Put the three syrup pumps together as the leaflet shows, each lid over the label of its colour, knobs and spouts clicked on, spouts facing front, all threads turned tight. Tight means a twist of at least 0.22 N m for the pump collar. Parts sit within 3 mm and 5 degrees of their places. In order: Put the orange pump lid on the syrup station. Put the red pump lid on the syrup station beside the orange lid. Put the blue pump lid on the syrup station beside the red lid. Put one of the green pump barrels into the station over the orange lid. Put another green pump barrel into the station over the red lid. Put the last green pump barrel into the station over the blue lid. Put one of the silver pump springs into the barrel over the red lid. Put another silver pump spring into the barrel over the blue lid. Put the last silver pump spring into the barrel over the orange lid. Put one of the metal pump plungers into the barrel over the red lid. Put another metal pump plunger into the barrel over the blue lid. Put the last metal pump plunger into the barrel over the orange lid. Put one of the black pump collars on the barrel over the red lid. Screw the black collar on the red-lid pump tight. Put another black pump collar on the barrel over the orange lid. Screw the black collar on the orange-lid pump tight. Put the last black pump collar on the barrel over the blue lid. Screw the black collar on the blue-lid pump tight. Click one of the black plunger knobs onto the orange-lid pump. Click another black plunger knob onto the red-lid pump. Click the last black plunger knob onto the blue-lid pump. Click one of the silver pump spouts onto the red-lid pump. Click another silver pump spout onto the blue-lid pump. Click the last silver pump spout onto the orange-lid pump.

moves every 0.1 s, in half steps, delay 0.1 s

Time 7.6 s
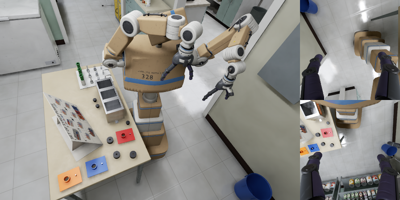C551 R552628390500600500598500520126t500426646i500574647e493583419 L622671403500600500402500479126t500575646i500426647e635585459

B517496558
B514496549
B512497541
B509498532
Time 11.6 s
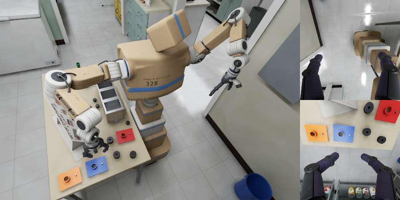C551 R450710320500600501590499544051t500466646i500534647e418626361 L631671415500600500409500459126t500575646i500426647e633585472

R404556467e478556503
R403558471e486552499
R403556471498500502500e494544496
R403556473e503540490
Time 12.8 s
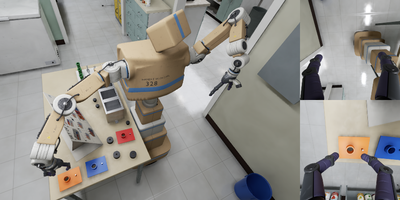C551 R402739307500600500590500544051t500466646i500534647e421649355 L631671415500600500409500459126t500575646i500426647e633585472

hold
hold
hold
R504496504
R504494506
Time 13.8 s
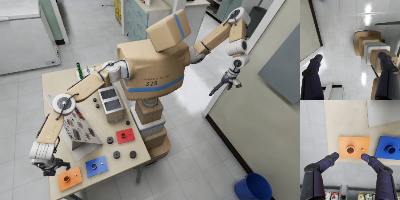C551 R402739307500600500590500544051t500466646i500534647e420649355 L631671415500600500409500459126t500575646i500426647e633585472

R502528504e508548494 L502530504e498532496
R502542506e508562494 L500544504e500544496
R502544504e510560493 L500546502e502544494
R502538504e510554493 L502540502e500540496
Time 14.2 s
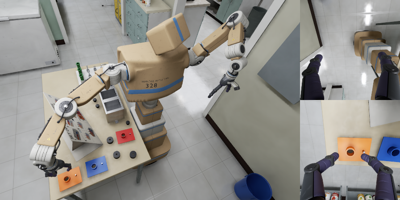C551 R402747307500600500590500544051t500466646i500534647e421660354 L631679415500600500409500459126t500575646i500426647e633593471

R502526504e506544494 L502528504e496538500
R502510504e504528496 L502512504
Re502508496
R502496504
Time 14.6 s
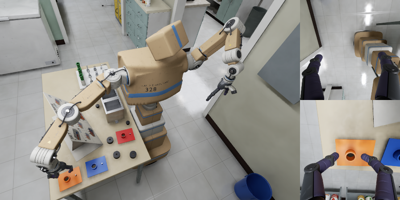C551 R402752307500600500590500544051t500466646i500534647e421666354 L631684415500600500409500459126t500575646i500426647e633598472

hold
hold
B501500500
B507501500
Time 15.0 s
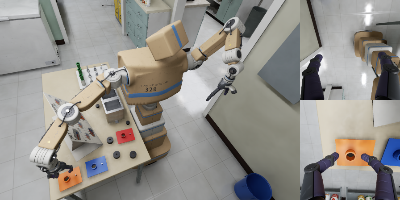C551 R402752307500600500590500544051t500466646i500534647e421666354 L631684415500600500409500459126t500575646i500426647e633597472

B515501500
B519501500
B516501500
hold
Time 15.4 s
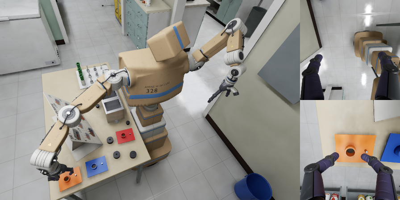C551 R405752302500600500590500544051t500466646i500534647e424666349 L633684411500600500409500459126t500575646i500426647e635597467

hold
hold
hold
hold
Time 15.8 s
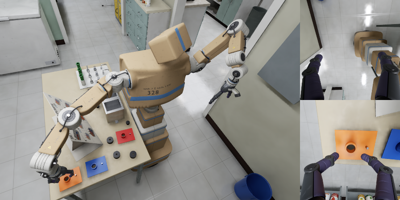C551 R405751301500600500590500544051t500466646i500534647e424666348 L634684410500600500409500459126t500575646i500426647e636597466

hold
hold
hold
hold
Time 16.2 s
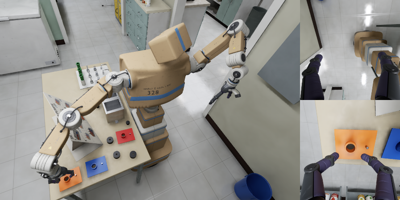C551 R406752301500600500590500544051t500466646i500534647e425666348 L634684409500600500409500459126t500575646i500426647e636597466

hold
R502496508
R499496514
R499500514500498500500
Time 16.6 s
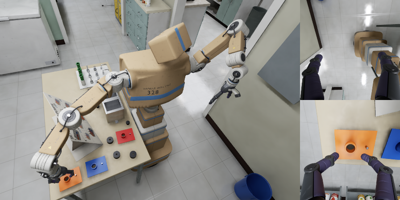C551 R406752301500600500590500544051t500466646i500534647e424666348 L634684409500600500409500459126t500575646i500426647e636597466

R500506508500496500500
R502506504
hold
hold
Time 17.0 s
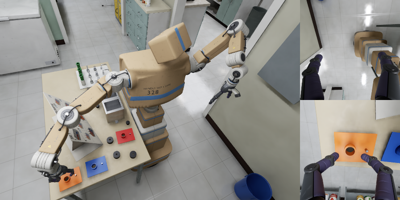C551 R405753302500600500589500546051t500466646i500534647e422666350 L634684409500600500409500459126t500575646i500426647e636597466

hold
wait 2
R502504504
R502516504
R502526504
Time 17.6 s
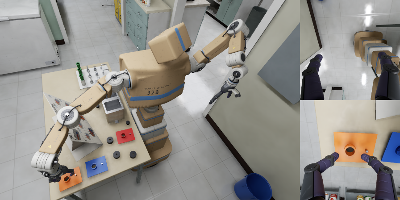C551 R405754303500600500589500546051t500466646i500534647e423667350 L634684409500600500409500459126t500575646i500426647e636597466

R502528504t500505500i500495500
R502526502
R500518504t500505500i500495500
R500508504t500506500i500495500
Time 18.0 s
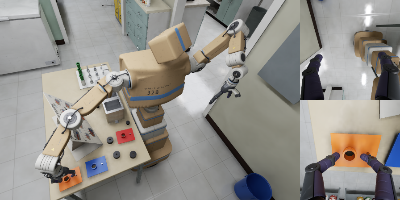C551 R405761303500600500589500546044t500470646i500530647e425671348 L634684409500600500409500459126t500575646i500426647e636597466

Rt500506500i500495500
Rt500506500i500495500
Rt500506500i500495500
Rt500503500i500495500
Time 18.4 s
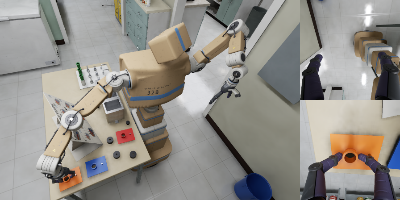C551 R405762303500600500589500546033t500476646i500526647e425671348 L634684409500600500409500459126t500575646i500426647e636597466

Rt500505498i500492498
Rt500511496i500483494
Rt500516494i500476491
Ri500477491
R502490502t500516494i500477491e500490500 L502492504e498494496
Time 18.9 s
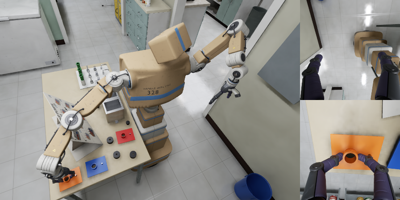C551 R405762303500600500589500546029t500478646i500524646e425671348 L634684409500600500409500459126t500575646i500426647e636597466

R502478502t500511497i500484495e502480500 L502480504e498482496
R504464504t500507498i500490497e506472498 L500468504e500468496
R504456504e508466496 L500458504e500458496
R502446504t500508498i500488497e504458498 L502450502e496454496
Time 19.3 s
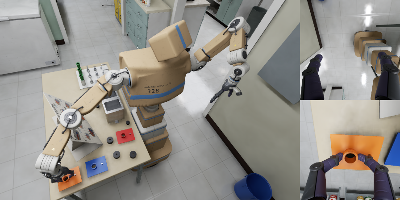C551 R405756302500600500589500546030t500478646i500524646e425665348 L634678409500600500409500459126t500575646i500426647e636592466

R502442504t500510497i500485496e502456500 L502446502e494454498
R502448506t500511496i500484495e502458498 L502452504e498458498
R502454506i500483494e506460498 L502454504e500458496
R502454504t500513496i500481494e506460496 L502456502e500458494
